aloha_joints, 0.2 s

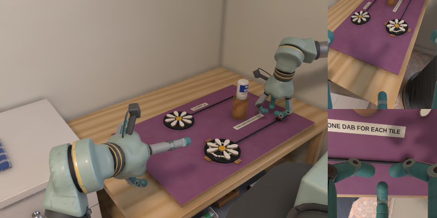R joints 123 74 -124 120 -122 97 -44, 417 -413 870, 16 -8 -98, -52 -85 -2, 24, tips 0 -20 132, 17 10 133, -17 10 132. L joints 47 48 -15 132 -109 91 -94, 416 126 1015, 29 -83 -48, -78 -49 39, 142, tips 0 82 147, 71 -41 147, -71 -41 147. Torso joints 248. Base. Camera 12 445 1430, 64 -57 -52, -68 -73 -3
[0.828, 0.836, -0.264, 2.296, -1.907, 1.583, -1.634, 1.00, 0.000, 0.082, 0.147, 0.071, -0.041, 0.147, -0.071, -0.041, 0.147, 2.154, 1.290, -2.163, 2.092, -2.133, 1.690, -0.762, 0.17, 0.000, -0.020, 0.132, 0.017, 0.010, 0.133, -0.017, 0.010, 0.132, 0.248, 0.000, 0.000, 0.000]

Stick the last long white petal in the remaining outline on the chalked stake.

[0.828, 0.836, -0.265, 2.295, -1.908, 1.584, -1.634, 1.00, 0.000, 0.082, 0.147, 0.071, -0.041, 0.147, -0.071, -0.041, 0.147, 2.062, 1.211, -2.119, 1.681, -2.010, 1.713, -0.608, 0.17, 0.000, -0.020, 0.132, 0.018, 0.009, 0.133, -0.017, 0.010, 0.132, 0.248, 0.000, 0.000, 0.000]
